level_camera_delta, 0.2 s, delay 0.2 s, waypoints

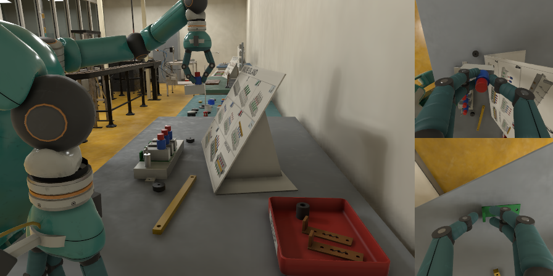R -160 290 306, -7 100 4, -90 -8 43, 19, tips 0 -19 146, 12 17 147, -12 17 147. L -30 93 1075, 1 100 0, 100 -1 -9, 13, tips 0 16 145, 12 -14 147, -12 -15 147. Base. Camera 317, 0 27 96, 100 2 0

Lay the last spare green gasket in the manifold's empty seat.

R500507500500500500501t500500500i500500500m500501500 L500499499499500501487t500489496i500511496m500510497 B500500500
